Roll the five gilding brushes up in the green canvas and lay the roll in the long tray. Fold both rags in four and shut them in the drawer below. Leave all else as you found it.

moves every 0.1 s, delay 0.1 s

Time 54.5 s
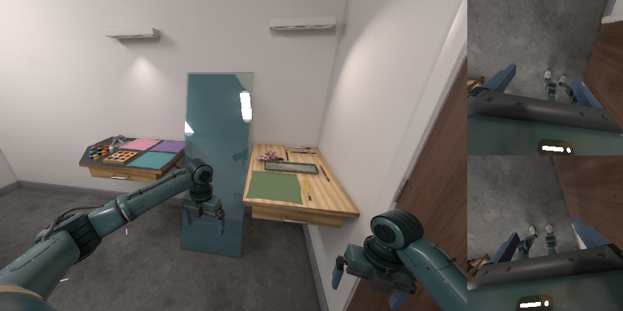C525 R580622317500600500593500464110e602596251 L477617363500600501593500464110e419576317 E521525

hold
E494510
E479535
E458569
E441598
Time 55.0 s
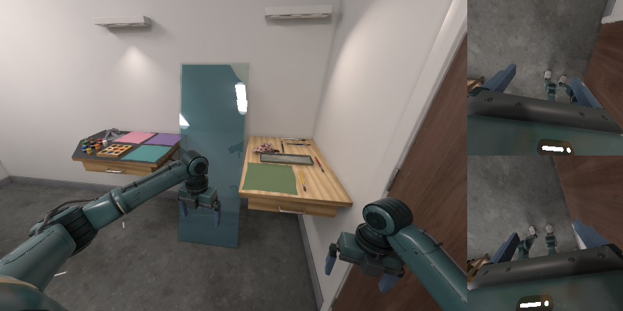C531 R574619322500600500595500470110e601593258 L468614362500600501596500471110e414573312 E517531

E433612
E437605
E453578
hold
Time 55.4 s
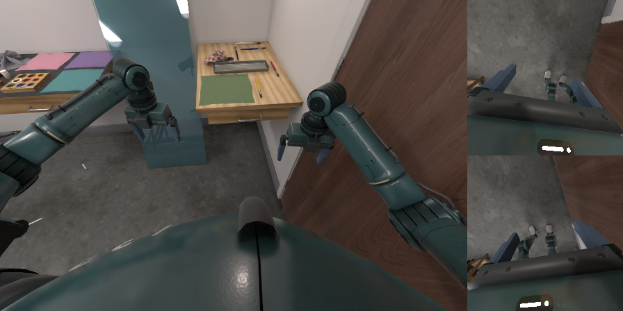C556 R548611343500600500600500496110e590585287 L435606354500600501600500496110e395565292 E502556

hold
hold
hold
hold
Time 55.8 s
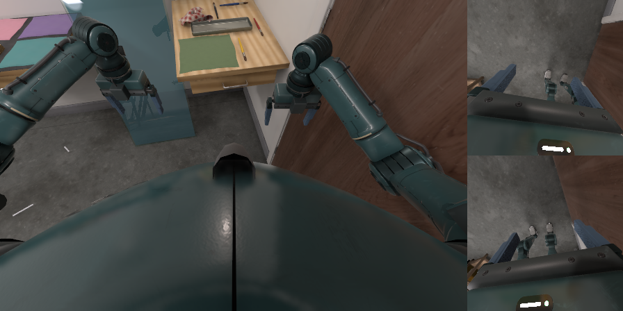C560 R543610346500600500600500500110e587584292 L431605352500600501600500500110e393564289 E500560

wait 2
B502500501
B509502503
B519504506
B530507509
B539509513
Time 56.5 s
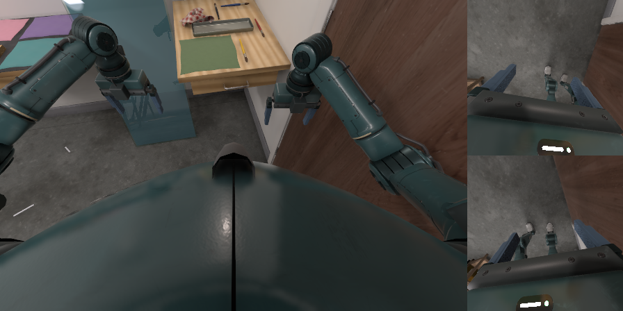C560 R543610346500600501600500500110e587584295 L431605352500600501600500500110e392564290 E500560

B547511516
B554513518
B560515519
B564516521
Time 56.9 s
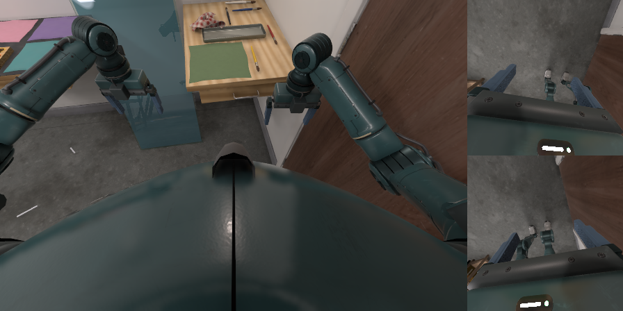C560 R543610346500600501600500500110e586584296 L430605352500600501600500500110e392564291 E500560

B567516522
B568516522
B568516522
B567516522
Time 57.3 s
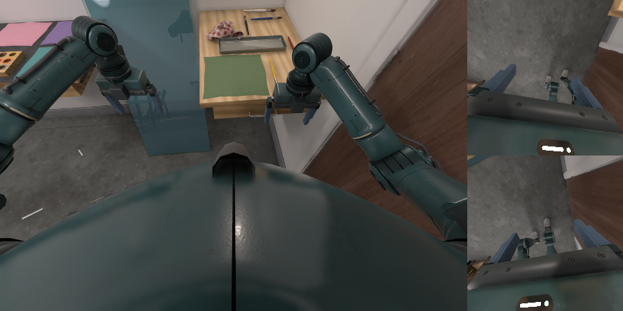C560 R543610346500600500600500500110e586584296 L430605352500600501600500500110e392564291 E500560

B564516521
B559514519
B552513517
B545511515
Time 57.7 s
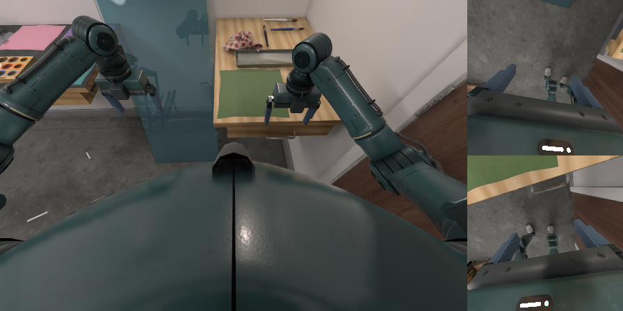C560 R543610346500600500600500500110e587584295 L431605352500600500600500500110e392564290 E500560

B537509513
B528506509
B518504506
hold
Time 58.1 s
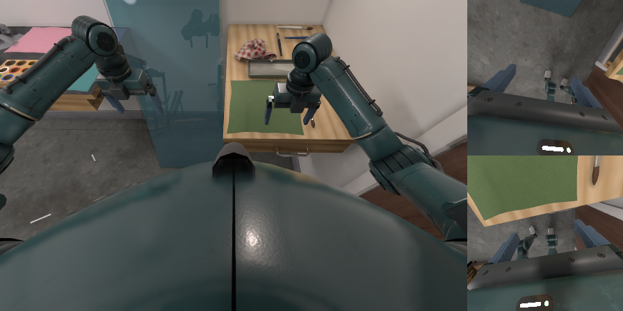C560 R543610346500600500600500500110e587584293 L431605352500600500600500500110e393564289 E500560

hold
hold
hold
hold
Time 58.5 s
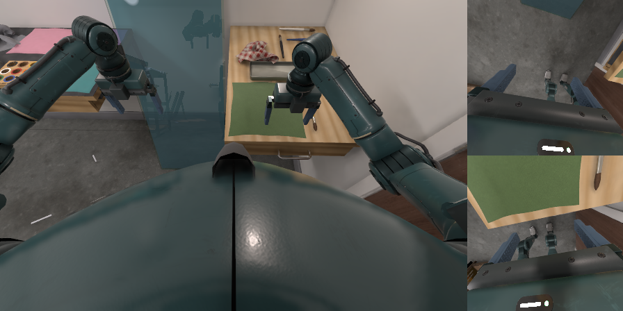C560 R543610346500600501600500500110e587584293 L431605352500600501600500500110e393564289 E500560

hold
hold
E499498
E493483
E481457
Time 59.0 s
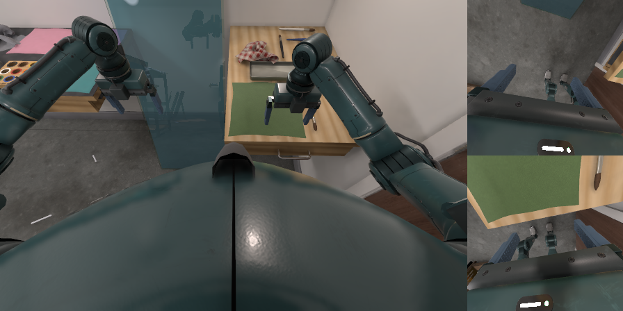C560 R543610346500600500600500500110e587584292 L430605352500600501600500501110e393564288 E500560

E468431
E463419
E467428
hold
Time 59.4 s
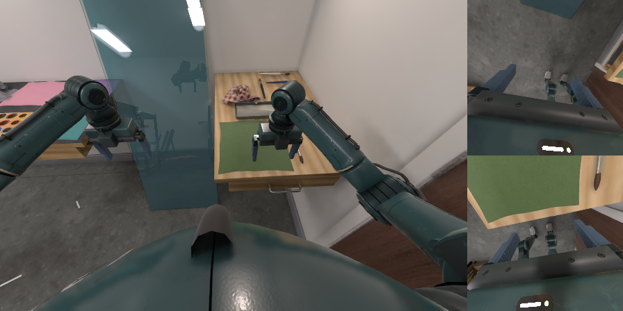C544 R529614346500600500599500512110e580588298 L417609338500600501599500513110e387569270 E493545

hold
hold
hold
hold
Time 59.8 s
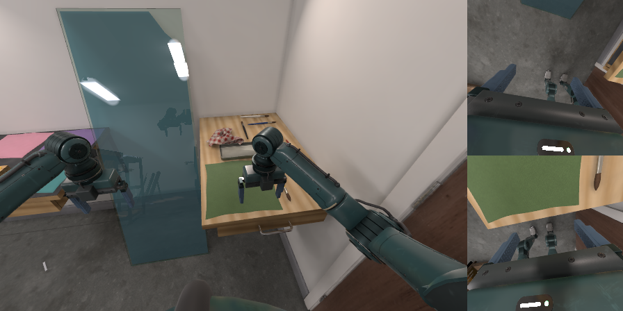C538 R523617346500600500598500517110e576591301 L411612332500600501598500518110e385571263 E490538

hold
hold
R505498507500500500494e506493504
R511496515500500500481e512484509
R519494525e517476513
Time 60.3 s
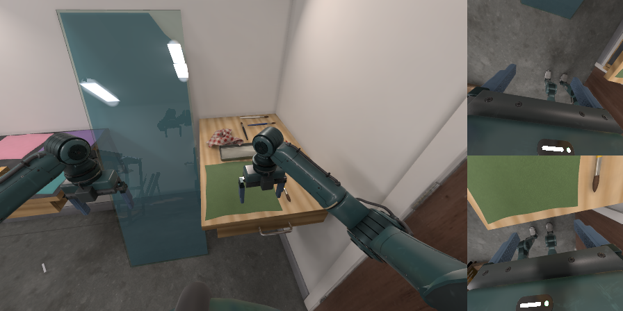C538 R525616349500600500598500517100e578588303 L411612332500600501598500518110e385571263 E490538

R524492531500500500477e518471515
R527491535e517469515
R527490535500500500482e511472513
R526490535
